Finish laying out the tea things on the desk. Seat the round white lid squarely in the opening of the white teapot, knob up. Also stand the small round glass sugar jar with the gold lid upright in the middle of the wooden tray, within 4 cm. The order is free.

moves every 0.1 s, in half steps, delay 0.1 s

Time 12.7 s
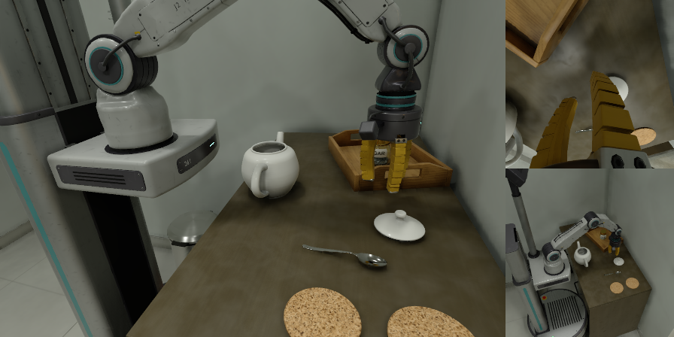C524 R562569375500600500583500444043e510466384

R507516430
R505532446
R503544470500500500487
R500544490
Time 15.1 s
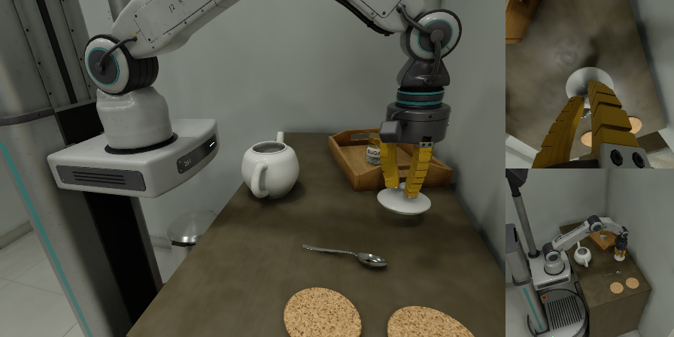C524 R563565361500600500583500444016e509468377

R499498498
R497496500
R491486504
R481474514
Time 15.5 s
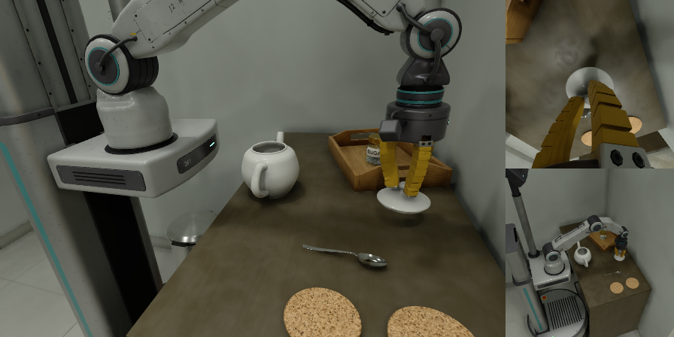C524 R563564362500600500583500444016e509468377

R463460530
R443456545
R429456555
R425460561
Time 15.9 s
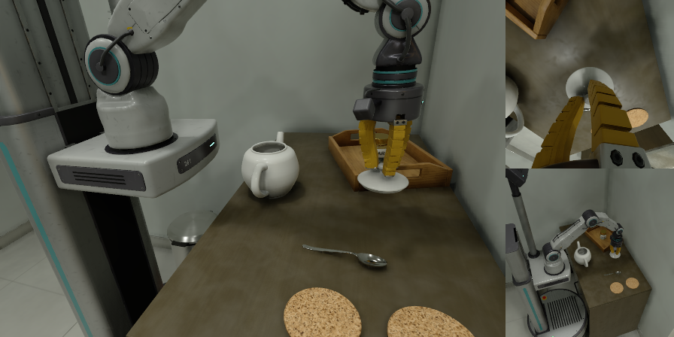C524 R554556369500600500583500444016e504457380

R422464563
R421466564
R419468563
R419472563
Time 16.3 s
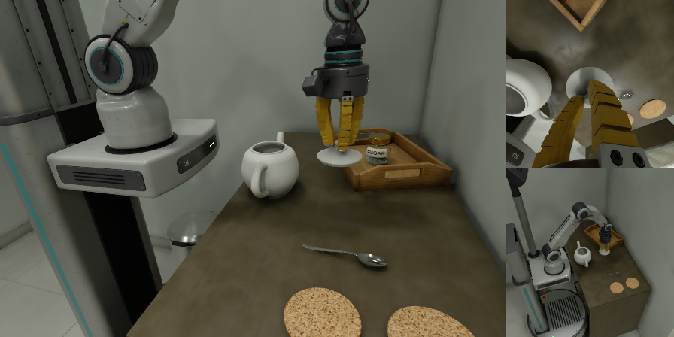C524 R537549383501600500583499444016e492442389

R421476564
R421478564
R422484563
R425490561
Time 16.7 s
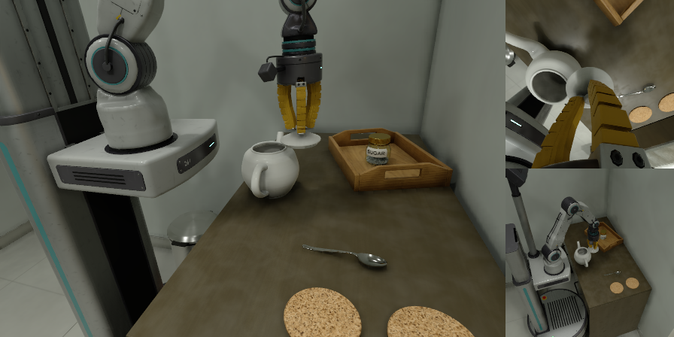C524 R520544397500600500583500444016e479432396

R435498551
R448506541
R466516528
R481520514
